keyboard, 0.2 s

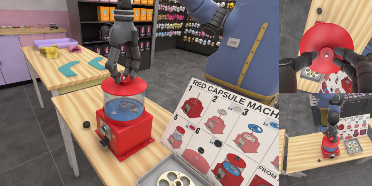R -47 213 519, -1 100 0, 55 0 84, 41, tips 0 -32 176, 15 32 178, -15 31 178. Camera 1243, 2 48 88, 100 -4 0

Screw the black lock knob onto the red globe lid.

> a2 r29 w1 q1 z3 thumb 0 -1 0
